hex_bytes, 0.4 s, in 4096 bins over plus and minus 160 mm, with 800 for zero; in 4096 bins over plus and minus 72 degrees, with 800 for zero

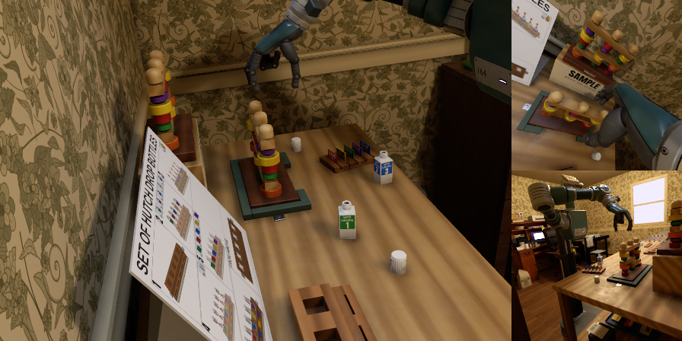R 11 322 1041, -1 100 0, -100 -1 6, 70, tips 15 4 124, 24 89 125, 6 89 125, -10 40 66, -22 39 60. Base. Camera 572, -5 45 89, 100 10 0

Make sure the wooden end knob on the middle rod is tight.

done
